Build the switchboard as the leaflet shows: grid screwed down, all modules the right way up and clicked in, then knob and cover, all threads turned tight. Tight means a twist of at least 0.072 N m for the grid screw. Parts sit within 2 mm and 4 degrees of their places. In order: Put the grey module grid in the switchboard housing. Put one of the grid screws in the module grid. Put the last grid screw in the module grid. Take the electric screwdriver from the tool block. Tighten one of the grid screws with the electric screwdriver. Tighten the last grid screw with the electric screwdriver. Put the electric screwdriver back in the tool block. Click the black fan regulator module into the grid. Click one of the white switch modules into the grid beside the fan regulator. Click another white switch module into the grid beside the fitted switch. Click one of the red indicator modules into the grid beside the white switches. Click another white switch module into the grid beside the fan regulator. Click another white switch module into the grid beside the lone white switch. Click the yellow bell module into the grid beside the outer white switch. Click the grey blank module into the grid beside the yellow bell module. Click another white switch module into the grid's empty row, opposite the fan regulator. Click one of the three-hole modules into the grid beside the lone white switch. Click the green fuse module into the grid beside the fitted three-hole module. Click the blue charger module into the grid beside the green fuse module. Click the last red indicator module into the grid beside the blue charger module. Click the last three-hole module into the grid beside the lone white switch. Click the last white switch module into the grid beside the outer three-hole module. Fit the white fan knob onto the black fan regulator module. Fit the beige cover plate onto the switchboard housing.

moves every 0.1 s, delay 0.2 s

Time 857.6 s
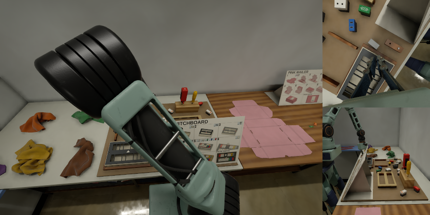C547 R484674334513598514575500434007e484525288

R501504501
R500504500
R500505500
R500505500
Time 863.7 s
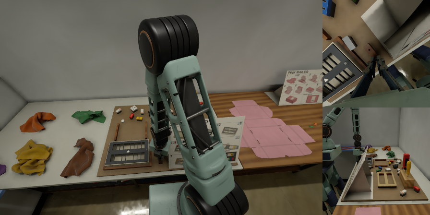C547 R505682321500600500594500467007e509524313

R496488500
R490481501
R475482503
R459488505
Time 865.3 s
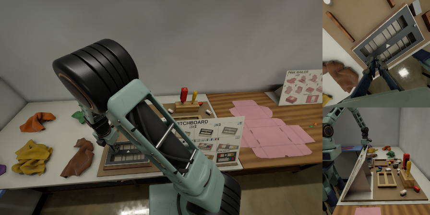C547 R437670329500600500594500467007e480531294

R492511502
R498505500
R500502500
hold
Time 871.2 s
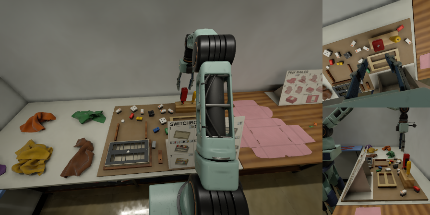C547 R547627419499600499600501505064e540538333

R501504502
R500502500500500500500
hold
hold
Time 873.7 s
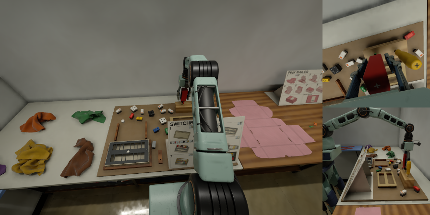C547 R550660428500600500600500506061e541559346

R500500500500500500460
R500500500500500500490
R500500500500500500490
R500500500500500500490
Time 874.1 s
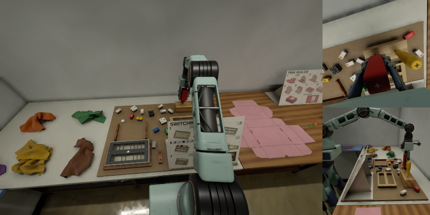C547 R550660428500600500600500506041e541559346

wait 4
R500497500
R500491500
R500474500
R499459499
R497451495
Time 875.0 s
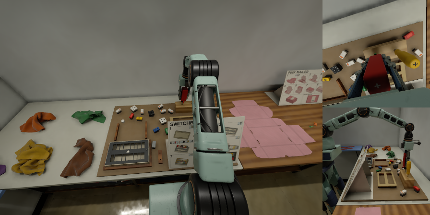C547 R550659428500600500600500506041e541559345

R493453488
R482467474
R474487461
R468498454
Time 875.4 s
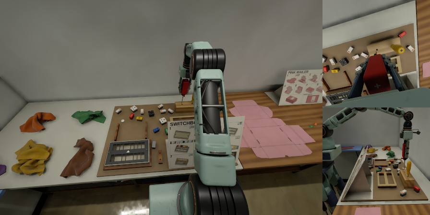C547 R548640426500600500600500506041e540548340

R466501450
R466502450
R466502450
R465502449499500501500
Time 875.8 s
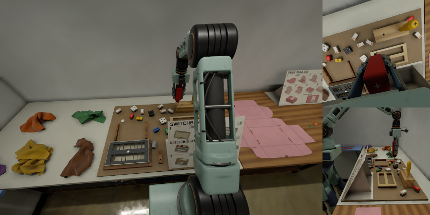C547 R535638407500600501600500507041e534529326

R465502449
R465502449
R466502450
R466502450
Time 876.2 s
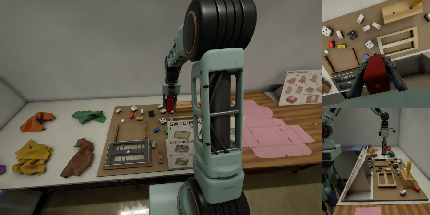C547 R517639382500600501600500507041e528518312

R466502450
R466503450
R465503450
R466502451
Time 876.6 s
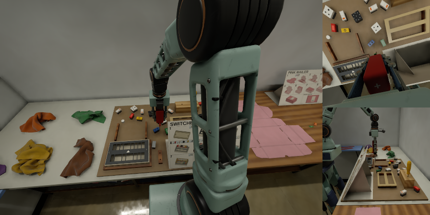C547 R502640360500600501600500507041e524511299

R468503454
R474506462
R482508473
R490507486
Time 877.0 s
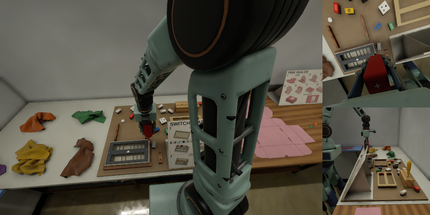C547 R487642339500600501600500507041e521508289

R497504496
hold
hold
hold
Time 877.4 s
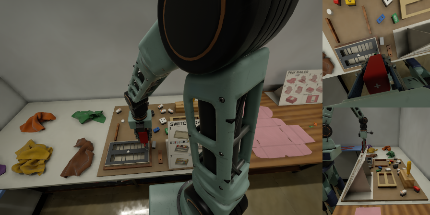C547 R484645333500600500600500507041e519508287

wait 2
R500501502500500499500
R500504504
R500506504499500499500
R500506502500500499500
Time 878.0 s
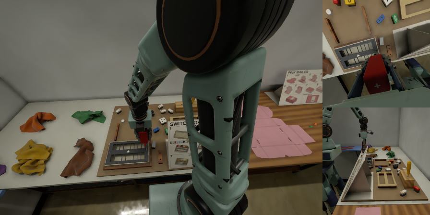C547 R484646334500600500600500507041e519508288

R500505501
R500505500
R500505500
R501505500
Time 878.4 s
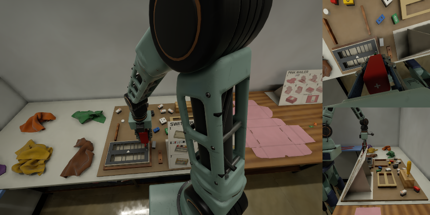C547 R484649335501600500600499507041e517510291

R501505500
hold
hold
hold
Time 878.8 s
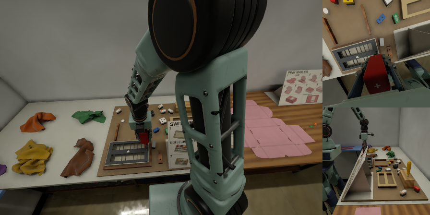C547 R483649335501600499600499507041e516510292

hold
hold
hold
hold
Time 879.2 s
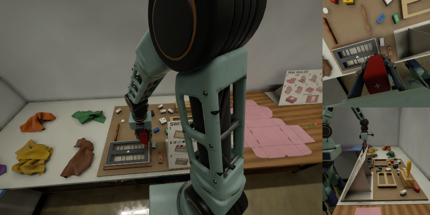C547 R483649335501600499600499507041e516510292

hold
hold
R501505500
hold
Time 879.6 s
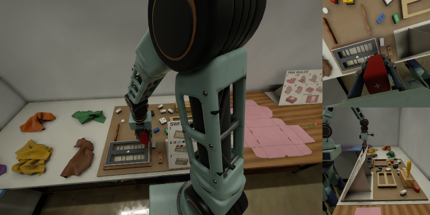C547 R483650335501600499600499507041e516510292

hold
hold
hold
hold
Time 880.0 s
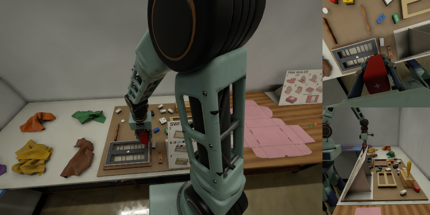C547 R483650335501600499600499507041e516510292

R501505500
hold
hold
hold
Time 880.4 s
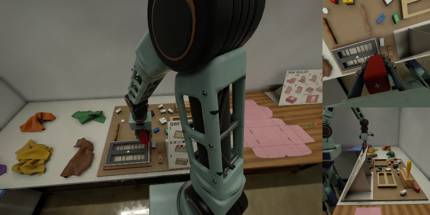C547 R483650335501600500600499507041e516510292

hold
R501505501
hold
R501505500
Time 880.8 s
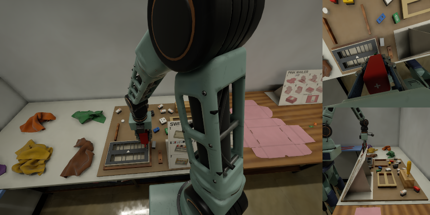C547 R483650335501600500600499507041e516510292

hold
hold
hold
hold
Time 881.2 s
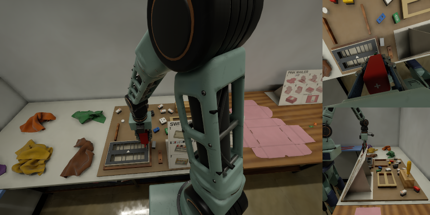C547 R483650335501600499600499507041e516511293

R501505500
hold
hold
hold
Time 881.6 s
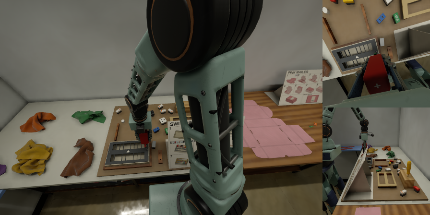C547 R483650335501600499600499507041e516511293

hold
R500506500500503499500
hold
R501505500
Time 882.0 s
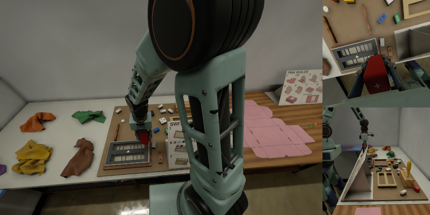C547 R483650335501600500600500509041e516511293

hold
hold
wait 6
R501506500
hold
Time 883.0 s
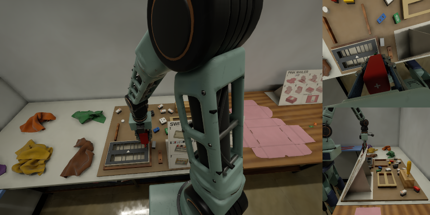C547 R483650335501600499600499508041e516511293

R501505500
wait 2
R501503500501500499500
R501501500501498499500
R501501500500497499500
R501500500
R501498500500499500500
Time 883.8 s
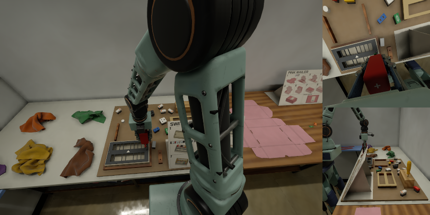C547 R483650335501600500599499510041e516510292

R500495500
R496488500
R488482499
R472484498
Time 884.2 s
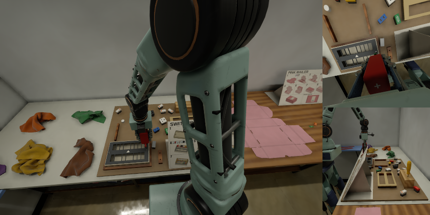C547 R484650335501600499599499511041e517510292

R458490497500501499500
R447495496
R442497496500502500500
R441498496
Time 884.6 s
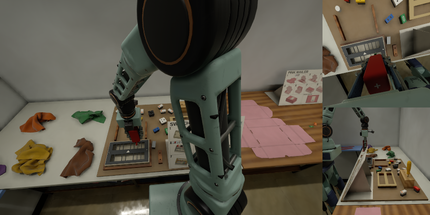C547 R469643334502600499599498511041e514510290

R442499496501501501500
R443499496501502501500
R446499495
R458503496
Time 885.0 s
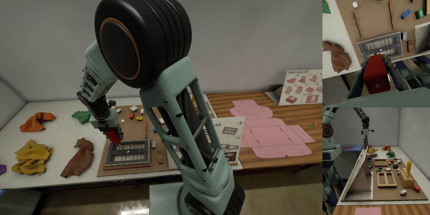C547 R444643332503600500600497508041e501517294

R472507498
R486505500500501502500
R496502500
hold
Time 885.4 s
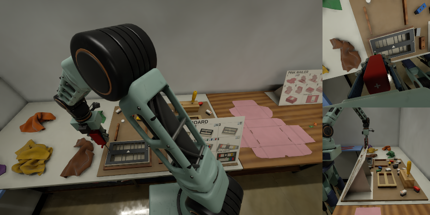C547 R427645331502600500600498507041e490524296

hold
hold
hold
hold
R500502500
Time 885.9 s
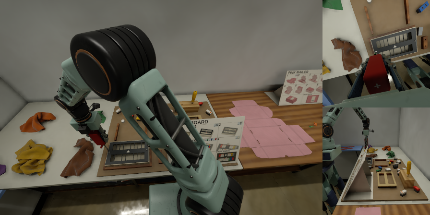C547 R427646331501600500600499506041e489524296

R500506499500499500500
R499508499
R499507499
R500505500
R501505500
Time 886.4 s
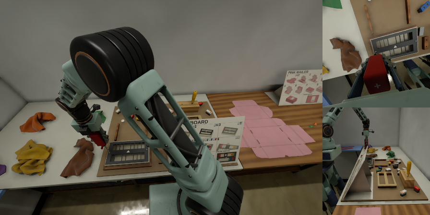C547 R427648331501600500600499507041e488525297

R501506500
R501507500500500499500
hold
R501507500
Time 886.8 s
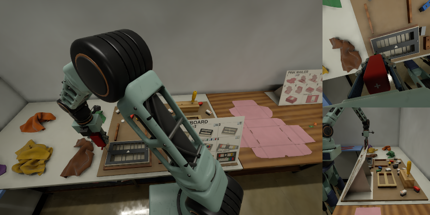C547 R426649331501600499600499507041e487526298

hold
hold
hold
R501506500
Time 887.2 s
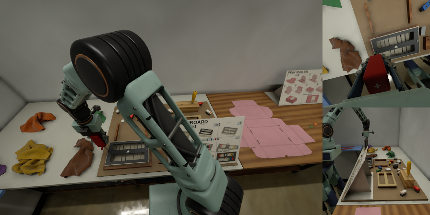C547 R426650331501600499600499507041e487526298

hold
R501506500
hold
R501507500
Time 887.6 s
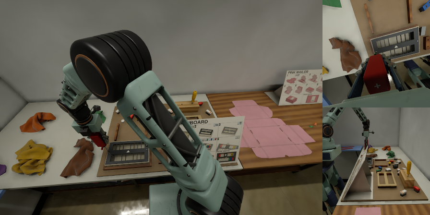C547 R426650331501600499600499507041e487526298

hold
hold
hold
hold
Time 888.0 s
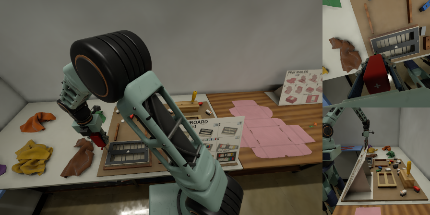C547 R426650331501600499600499507041e487527298

hold
hold
hold
hold
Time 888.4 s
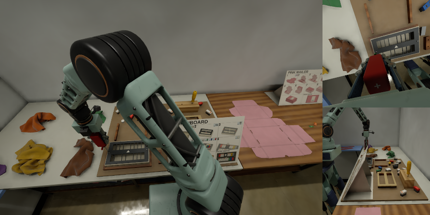C547 R426650331501600499600499507041e487527298

R501507500
hold
hold
R501506500
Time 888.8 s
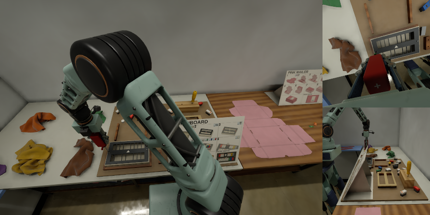C547 R426650331501600499600499507041e487527298

hold
R501506500
hold
R501507500
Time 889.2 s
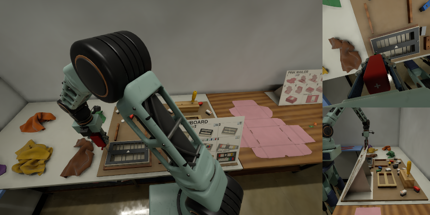C547 R426650331501600499600499507041e487527298

hold
hold
R501506500
hold
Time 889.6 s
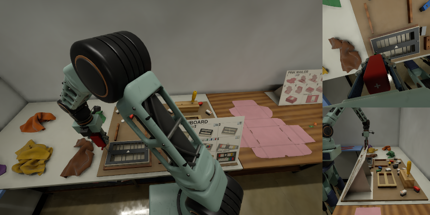C547 R426650331501600499600499507041e487527298

R501506500
hold
hold
hold
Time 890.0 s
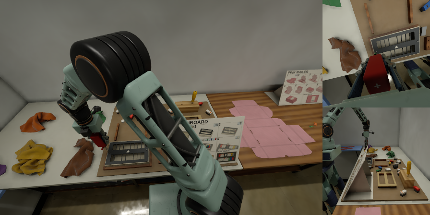C547 R426651331501600499600499508041e487527298

hold
hold
hold
R501507500
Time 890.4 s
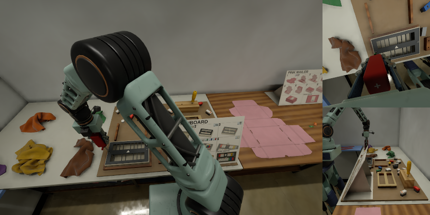C547 R426651331501600499600499509041e487527298

hold
R501506500
hold
hold
hold
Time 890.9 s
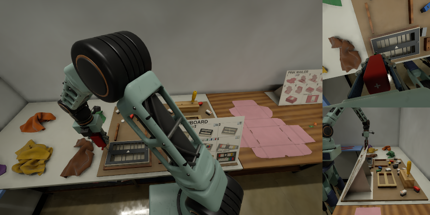C547 R426651331501600499600499509041e487527298

hold
R501507500
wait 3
R501503500500500500500
R501501500500498500500
R501499500500497500500
R501498500500497499500
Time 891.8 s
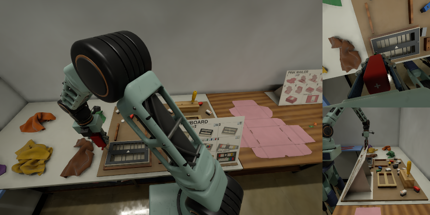C547 R426651331501600499600499509041e487527298

R501497500
R502495500
R505488502
R509482507
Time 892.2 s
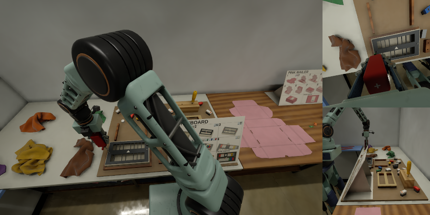C547 R427650331501600499599499513041e488526298

R521483517
R533488526
R540493533
R545495536500501500500
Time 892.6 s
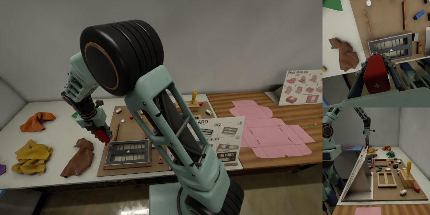C547 R434644336502600500599498513041e492523298

R546496537
R546497537
R546497536500501499500
R545496536
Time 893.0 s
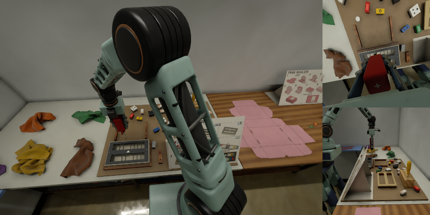C547 R453642352501600499599499512041e502520302

R545496536
R545497536500501500500
R546497536
R546496537
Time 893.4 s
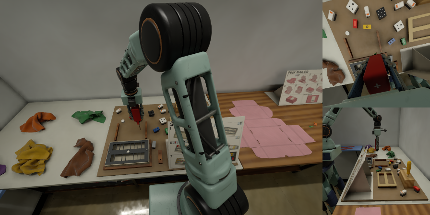C547 R471641366502600499599498511041e511519307

R546496537
R545496535501501500500
R546496536
R546496536
